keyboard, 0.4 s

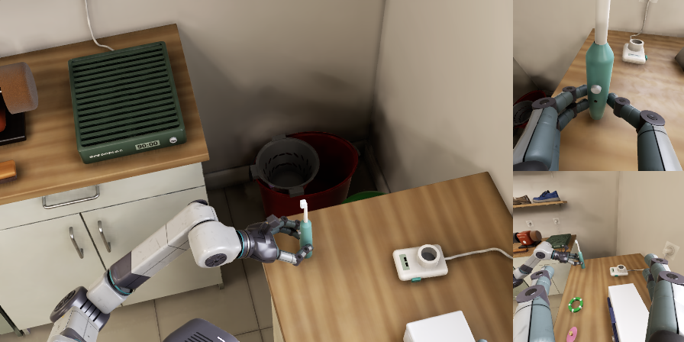R 238 1119 429, -15 21 97, 99 3 15, 126, tips 0 -75 146, 12 74 147, -12 74 147. L 39 1378 803, 81 49 31, 36 0 -93, 22, tips 0 19 145, 12 -20 146, -12 -20 146. Camera 1442, -4 81 59, 100 5 0

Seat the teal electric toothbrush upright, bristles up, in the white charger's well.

L> d23 r34 s3 x15
